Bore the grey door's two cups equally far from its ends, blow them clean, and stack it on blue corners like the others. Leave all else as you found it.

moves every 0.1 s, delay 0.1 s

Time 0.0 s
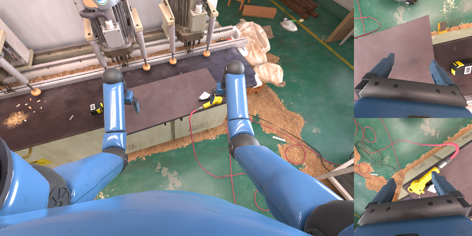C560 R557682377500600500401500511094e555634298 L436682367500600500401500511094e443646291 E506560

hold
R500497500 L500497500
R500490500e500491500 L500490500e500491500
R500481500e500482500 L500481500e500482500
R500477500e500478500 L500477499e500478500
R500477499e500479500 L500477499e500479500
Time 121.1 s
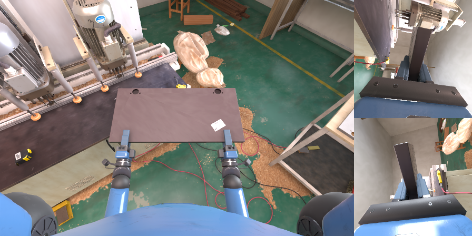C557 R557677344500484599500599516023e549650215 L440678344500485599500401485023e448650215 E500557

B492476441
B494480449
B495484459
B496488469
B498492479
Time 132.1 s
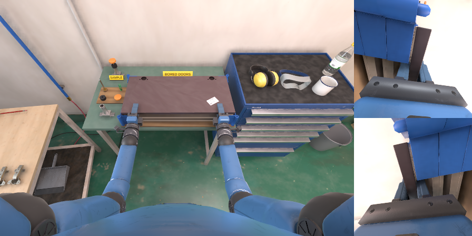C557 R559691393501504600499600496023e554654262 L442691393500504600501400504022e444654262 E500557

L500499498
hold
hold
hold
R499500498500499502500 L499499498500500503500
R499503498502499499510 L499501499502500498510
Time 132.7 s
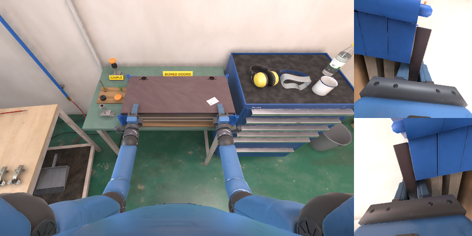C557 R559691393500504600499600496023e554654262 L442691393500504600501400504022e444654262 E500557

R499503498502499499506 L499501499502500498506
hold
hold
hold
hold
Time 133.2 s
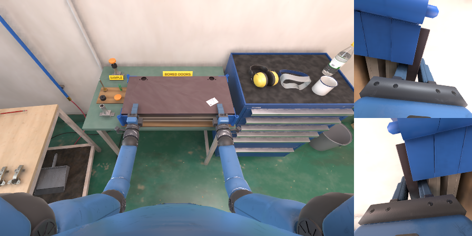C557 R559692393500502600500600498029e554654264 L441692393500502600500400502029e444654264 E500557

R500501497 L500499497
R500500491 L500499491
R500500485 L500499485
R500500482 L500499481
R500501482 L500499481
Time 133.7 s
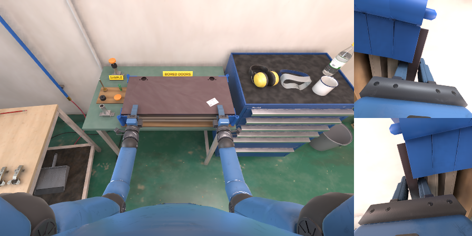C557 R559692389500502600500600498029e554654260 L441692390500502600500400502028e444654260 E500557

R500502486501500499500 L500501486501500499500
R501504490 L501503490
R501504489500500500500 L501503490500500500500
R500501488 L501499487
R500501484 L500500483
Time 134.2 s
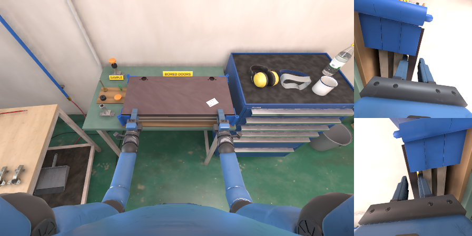C557 R559693384500500600501600500028e554655255 L442693385500500600500400500028e445655256 E500557

R500500482 L500500482
R500500479 L500499480
R500498474500500500523 L500498475500499499523
R500491467 L500493467
R500486461500500500540 L500487460500500500540
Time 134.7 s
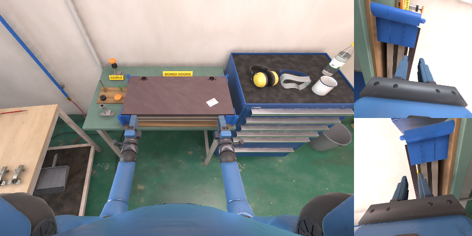C557 R559692372500501600500600499029e553655245 L442692373500501600499400501029e445655245 E500557

R500484460500500500540 L500483459501500501535
R500484463501500500540 L500484463501500500530
R500488473501500500537 L499488473
R501492483 L499493483
R501496492 L500497492
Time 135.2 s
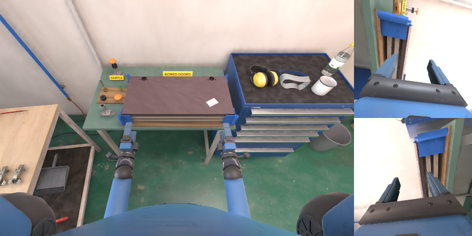C557 R559685354500501600501600499079e550653224 L441685355500500600499400500080e446653224 E500557

hold
hold
hold
hold
hold
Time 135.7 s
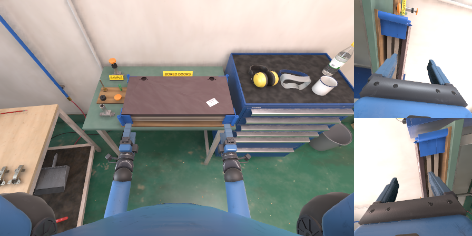C557 R559684352500500600501600500080e549652221 L441684353500500600499400500080e447652221 E500557

hold
hold
hold
hold
hold
hold
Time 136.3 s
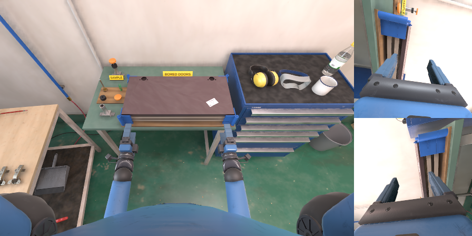C557 R559684352500500600501600500080e549652221 L441684353500500600499400500080e447652221 E500557

hold
hold
hold
hold
hold
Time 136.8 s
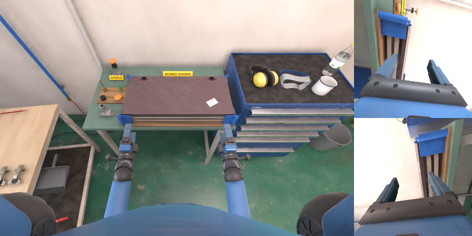C557 R559684352500500600501600500080e549652221 L441684353500500600499400500080e447652221 E500557

done
